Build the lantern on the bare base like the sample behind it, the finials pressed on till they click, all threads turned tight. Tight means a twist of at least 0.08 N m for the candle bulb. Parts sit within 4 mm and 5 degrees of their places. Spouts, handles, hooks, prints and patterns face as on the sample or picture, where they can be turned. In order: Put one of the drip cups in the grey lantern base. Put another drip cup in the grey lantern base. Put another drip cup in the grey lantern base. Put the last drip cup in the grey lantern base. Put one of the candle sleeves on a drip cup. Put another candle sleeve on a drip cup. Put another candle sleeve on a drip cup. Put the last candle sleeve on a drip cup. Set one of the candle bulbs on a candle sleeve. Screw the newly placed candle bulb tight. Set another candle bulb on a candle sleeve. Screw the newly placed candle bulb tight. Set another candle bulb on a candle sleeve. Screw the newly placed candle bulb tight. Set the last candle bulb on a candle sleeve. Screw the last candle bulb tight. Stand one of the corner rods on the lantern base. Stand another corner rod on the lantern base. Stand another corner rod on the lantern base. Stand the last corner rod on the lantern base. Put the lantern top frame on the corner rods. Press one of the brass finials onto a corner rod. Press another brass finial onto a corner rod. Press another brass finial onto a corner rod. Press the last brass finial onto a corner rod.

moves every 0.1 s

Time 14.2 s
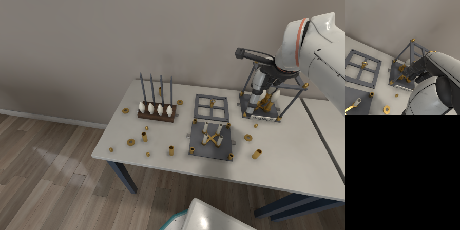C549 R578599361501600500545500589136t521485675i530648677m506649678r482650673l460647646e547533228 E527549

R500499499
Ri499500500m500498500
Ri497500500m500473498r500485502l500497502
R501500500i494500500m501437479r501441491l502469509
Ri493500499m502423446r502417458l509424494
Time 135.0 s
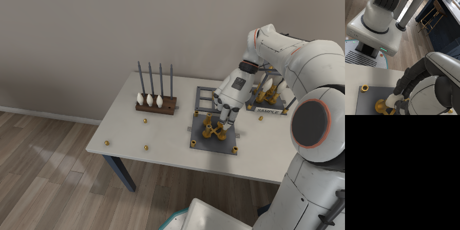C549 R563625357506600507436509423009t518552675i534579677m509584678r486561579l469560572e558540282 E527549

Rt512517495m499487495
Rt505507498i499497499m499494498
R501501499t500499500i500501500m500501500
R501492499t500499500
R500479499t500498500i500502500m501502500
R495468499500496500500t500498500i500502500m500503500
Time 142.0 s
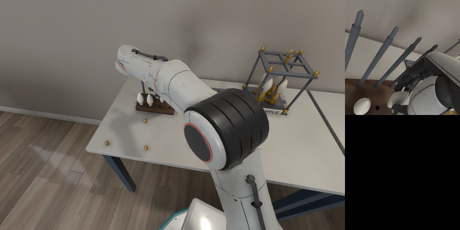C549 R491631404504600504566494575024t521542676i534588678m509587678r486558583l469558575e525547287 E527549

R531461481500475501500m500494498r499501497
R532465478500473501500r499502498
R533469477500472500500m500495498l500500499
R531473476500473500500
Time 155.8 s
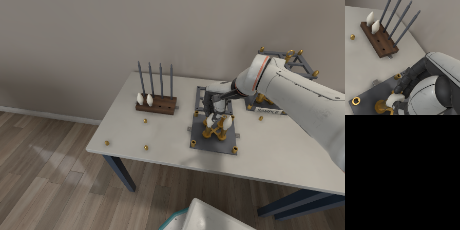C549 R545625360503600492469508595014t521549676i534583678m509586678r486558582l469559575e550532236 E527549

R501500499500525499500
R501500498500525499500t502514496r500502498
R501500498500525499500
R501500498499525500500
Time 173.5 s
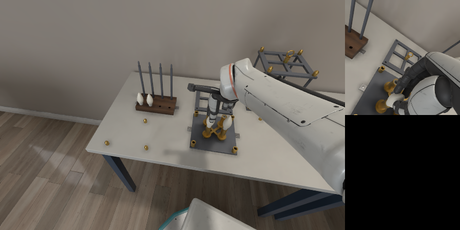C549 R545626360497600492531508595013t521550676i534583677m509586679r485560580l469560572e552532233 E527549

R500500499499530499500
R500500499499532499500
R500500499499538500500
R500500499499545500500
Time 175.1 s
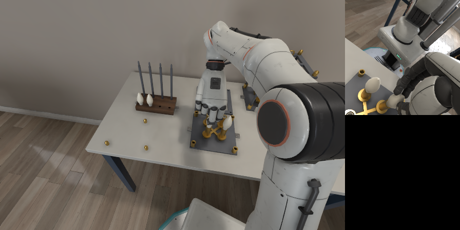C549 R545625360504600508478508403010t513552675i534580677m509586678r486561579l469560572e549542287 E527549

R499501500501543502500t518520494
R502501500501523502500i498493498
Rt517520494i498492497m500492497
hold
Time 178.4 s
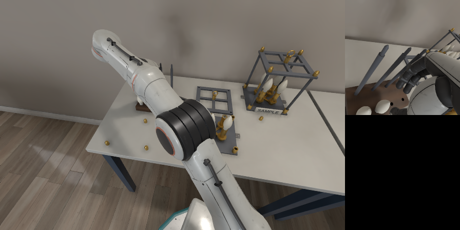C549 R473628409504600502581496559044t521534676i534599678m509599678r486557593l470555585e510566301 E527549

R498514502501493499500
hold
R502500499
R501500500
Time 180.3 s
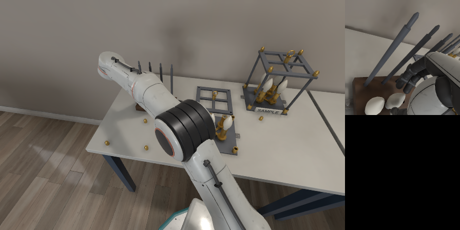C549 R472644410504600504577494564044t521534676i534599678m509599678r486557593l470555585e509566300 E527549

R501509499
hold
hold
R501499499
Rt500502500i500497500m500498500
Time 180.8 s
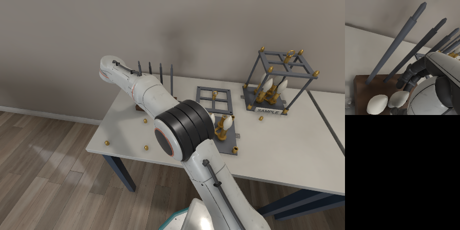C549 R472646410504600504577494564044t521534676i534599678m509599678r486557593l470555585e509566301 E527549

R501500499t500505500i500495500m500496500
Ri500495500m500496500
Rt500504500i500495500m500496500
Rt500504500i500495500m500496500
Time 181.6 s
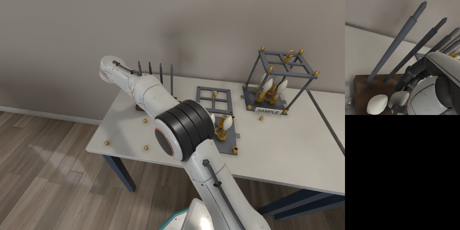C549 R472646410504600504577494564028t521540677i534590678m509589678r486557593l470555585e509566301 E527549

Rm500496501
Rt500504500i500497500m500500499
Rt500509498i500495499m500499499r500500498l500500498
Rr500500496l501500496
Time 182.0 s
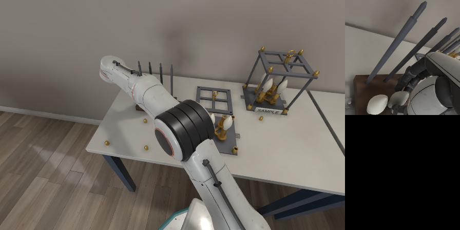C549 R472646410504600504577494564026t521542677i534589678m509589678r486557592l470555584e509566301 E527549

Rt501509498i499495499m500497499r500500496l501501496
R500493498t501510497i499494498m500496498r500500496l501501496
R501485498500499500500t501510498r500500496l501501496
R505475496500496500500m500495498r500501496
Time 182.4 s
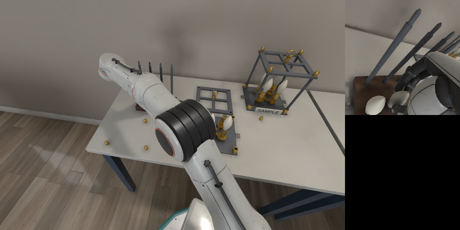C549 R472643409504600504576494565025t521542676i534588678m509588677r486557587l470557578e510565300 E527549

R512470494500492500500r500501496l500501497
R520466490500486500500t502511498r499501496l500501497
R526465487500482500500t502513497i499493499m499495499r499501496l500501497
R530464485500478500500t502515496i499492498m499494498r499501497l500501497
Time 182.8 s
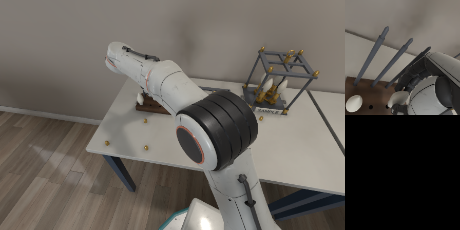C549 R481628405504600505559494581024t521542677i534588678m509588677r486558582l470558574e519551290 E527549

R532465485500475500500r500502497
R533467485500473500500l500501498
R535468486500472500500r500502499
R534471488500472500500
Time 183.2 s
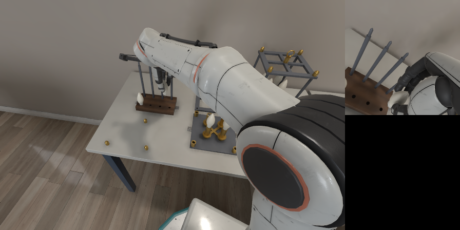C549 R494616400503600505526494596024t521543677i534588678m508587677r486560580l469559572e536537273 E527549

R532476490500473501500
R530480491500476501500
R528484492500479500500
R526487493500481500500
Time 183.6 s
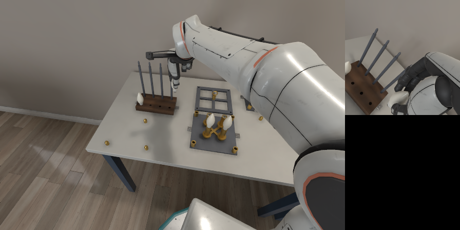C549 R508607396501600506485494599024t521543677i534588678m508587677r486561580l469559572e546533262 E527549

R525491493499481501500
R526493493499481501500
R526495493499481500500
R527497492500480500500
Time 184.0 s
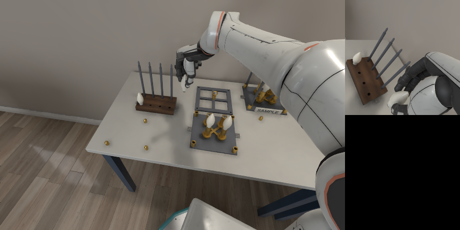C549 R517605393499600506461495592024t521543677i534588678m508587677r486561580l469559572e549533259 E527549

R528500491500479500500
R531503490499477500500
R532505490499476501500
R535508488499475501500
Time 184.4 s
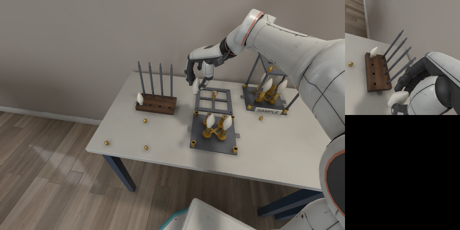C549 R531606389497600506429494571024t521543677i534588678m508587677r486561580l469559572e552533262 E527549

R539511485498472500500
R542515484498470500500
R545520482498469500500
R548524480498469499500
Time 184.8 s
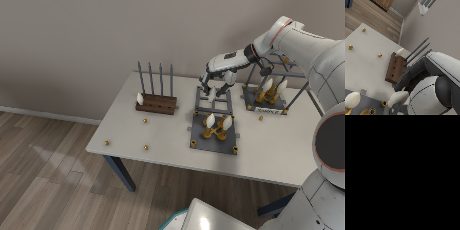C549 R550613382495600505406494533024t521543677i534588678m508587677r486561580l469559572e558536272 E527549

R546526480497472499500
R541526482497476499500
R530523486497483499500
R519517490497490499500
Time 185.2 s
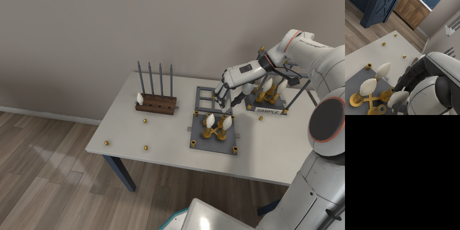C549 R565623375495600503400495502024t521543677i534588678m508587677r486561580l469559572e565541282 E527549

R508510495
R502503498498499499500
Rt501513497m500495499r499501499
Rt501510498i499493498m500497499
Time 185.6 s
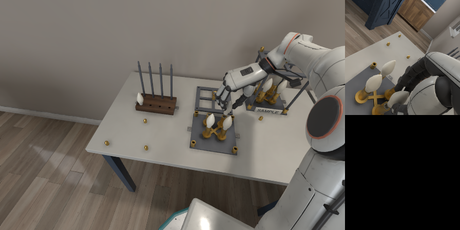C549 R566625374495600501400495500024t521543677i534588678m509587678r486561579l469559572e566542284 E527549

hold
hold
hold
R499499498
hold
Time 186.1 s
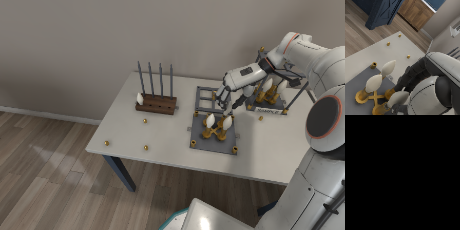C549 R566625374496600501400496500024t521542677i534588678m509588678r485561579l469559572e566543284 E527549

hold
hold
R501501499499500500500
R501503500
R501504500499500500500
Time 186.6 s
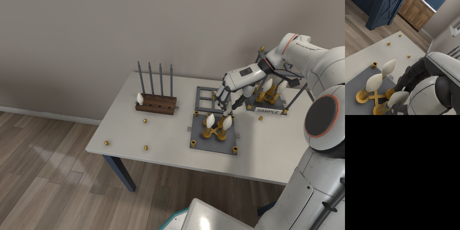C549 R566626375496600500400496500024t521542677i534588678m509588678r485561579l469559572e567543285 E527549

R501504499
R500505498
R500505498
hold
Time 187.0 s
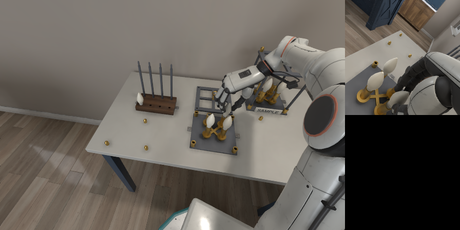C549 R566628375496600499400496500024t521543677i534588678m509588678r485561579l469559572e567543286 E527549

Rt502511497i498493498
Rt502513496i498492497m500495498
Rt503514496i498491497
R501500499500503500500t503515496m500494498
R501500498500518500500t503513497m500495499
R500500498500534499500t502514496m500495498
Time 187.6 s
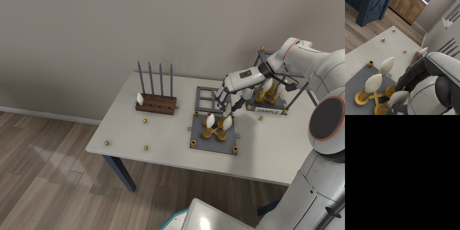C549 R566629375496600499402496518024t522543676i533588678m509588678r485561579l469559572e566542283 E527549

R500500497501541499500
R500500497501543500500
R500500497501543500500
R500500497501541500500
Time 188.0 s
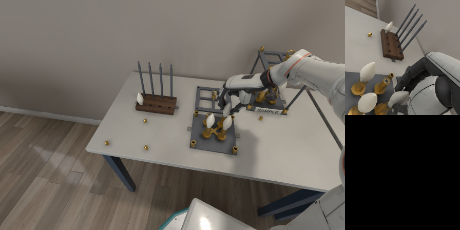C549 R566629375496600501432497573024t521543676i533588678m509588677r485561579l469559572e559534265 E527549

R500500497502537499500
R500500497501534499500
R500500498501530499500
R500500498501526499500
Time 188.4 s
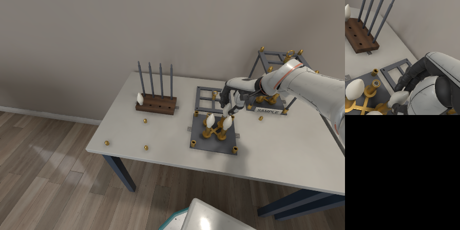C549 R566629374497600503474496596024t521543676i533589678m509588677r485561579l469559572e553532250 E527549

R500500498501524499500
R500500498500521499500
R500500498500519499500
R500500498500518499500
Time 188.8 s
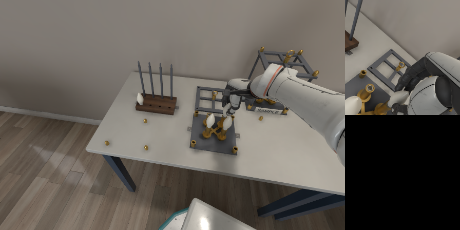C549 R566629374499600504505496600024t522543676i533589678m509588677r485561579l469559572e551531243 E527549

R499500498500517499500
R500500498500517499500
R500500499500517499500
R500500499499518500500
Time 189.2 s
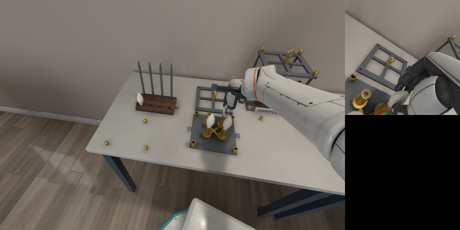C549 R566629374500600505530495595024t521543676i533589678m509588677r485561579l469559572e550531241 E527549

R500500499499520500500
R499500499499521499500
R499500499499526499500
R500500499500531500500
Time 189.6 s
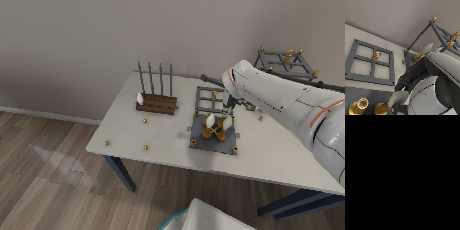C549 R565629374501600504562496578024t522543676i533589678m509588677r485561579l469559572e551531244 E527549

R500500499500535500500
R500500499499538499500
R500500500499539500500
R500500500499540500500
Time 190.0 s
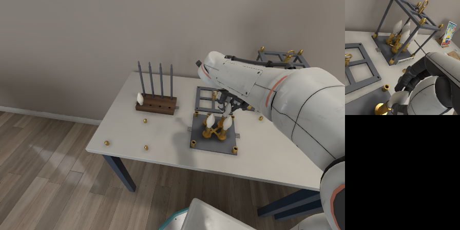C549 R566629375503600504592495538024t522543676i533589678m509588677r485561579l469559572e549532258 E527549

R500500500498541500500
R500500500498542500500
R500500500499543501500
R501500500499544501500
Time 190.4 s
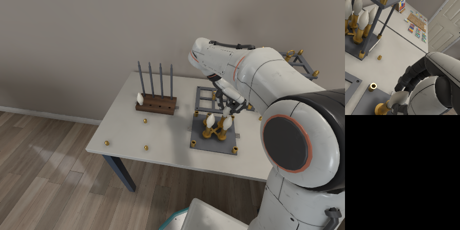C549 R566629375505600501595496468024t522543676i533588678m509587677r485561579l469559572e545538278 E527549

R501500500499543501500
R501500500499542501500
R501500500499533501500
R501500500499516502500
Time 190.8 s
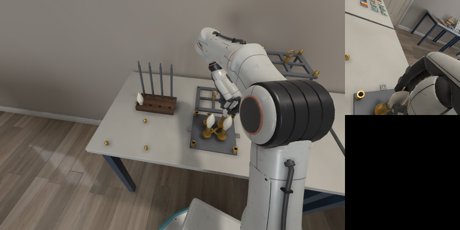C549 R566629375505600498565495424024t521543676i533588678m509588677r485561579l469559572e546548296 E527549

hold
R500500499500500501500
Rt501512497m500496499
Rt501510498i499492498m500497499
R500499499t501505499i499496499m500498500
R500496499t500501500i499500500m500499500
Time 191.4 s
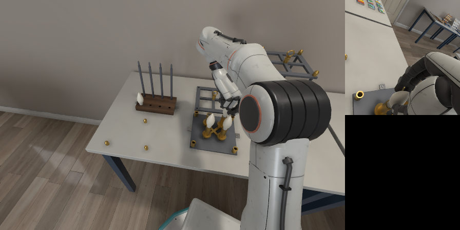C549 R566628375504600498564496423025t521542676i533589678m509588678r485561579l469559572e547549297 E527549

R501493499t500499500i500501500m500501500
R501490499t500499500i500501500
R501491498501491501500
R501494497502477502500i500501500m500501500r500500501l500500501
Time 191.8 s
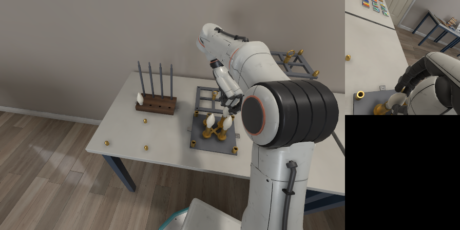C549 R566626375503600499571497430027t521541676i533590678m509589678r485561579l469559572e547548295 E527549

R500496497502465504500i500502500m500502500r500499502l500499502
R500496497502459505500m500502500r500497509l501497508
R502496498502457505500m500502500r500498505l501498505
R502496498502455505500r501496506l501498507
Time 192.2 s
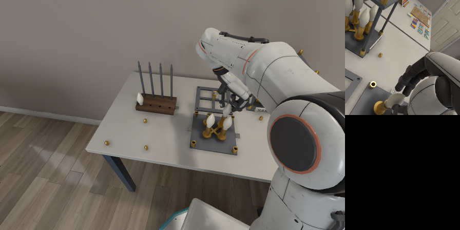C549 R566625375496600500597503476029t521541676i533592678m509591678r485558586l469557578e547538277 E527549

R501496499501455505500r501497505l501499506
R500497499501453503500
R501498499501452502500r500500503
R500498498501452501500r500501502
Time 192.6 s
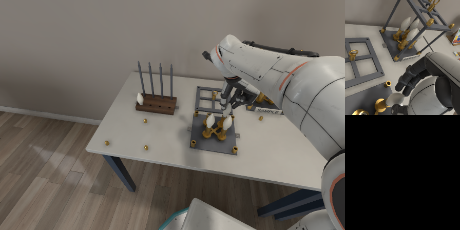C549 R566624375493600494585510552029t521541676i533592678m509592678r486556592l470556584e550533259 E527549

R501498498502456500500
R501498499502462500500r499501502
R501499499502467501500
R501499499502471501500
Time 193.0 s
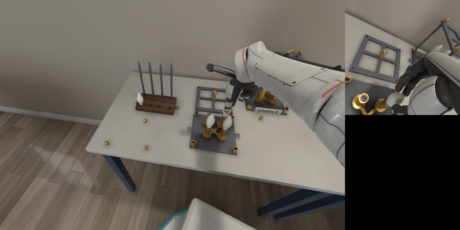C549 R566624374497600491544509589029t521541676i533592678m509592678r486557594l470556584e551531249 E527549

R501499499502473501500
R501499499501473500500
R501499499501474500500
R501499500501475501500
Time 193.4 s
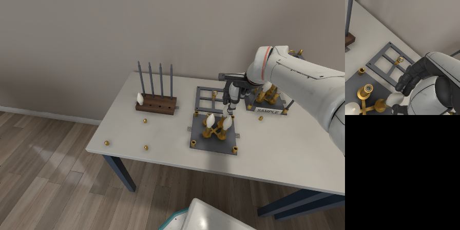C549 R566624374501600491510509599029t521541676i533592678m509592678r486557594l470556584e551531248 E527549

R501499499500474501500
R500499499500474501500
R500499500500472501500
R501500499500471501500
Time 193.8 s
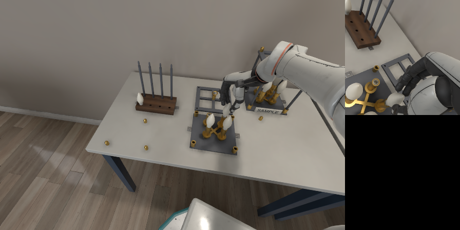C549 R566624374505600492465509593029t521541676i533592678m509592678r486557594l470556584e553532253 E527549

R501500499500469502500
R500500499500467502500
R500500500500464501500
R501500500499461501500
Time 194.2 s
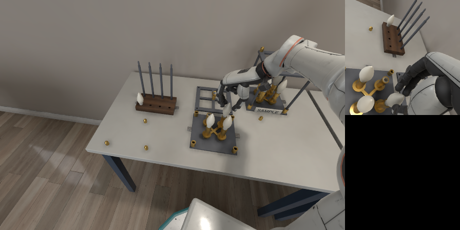C549 R566624375508600496424509564029t521541676i533592678m509592678r486557594l470556584e557534263 E527549

R501500499499457501500
R501500499499455501500
R500500499499454500500
R500500499498458500500
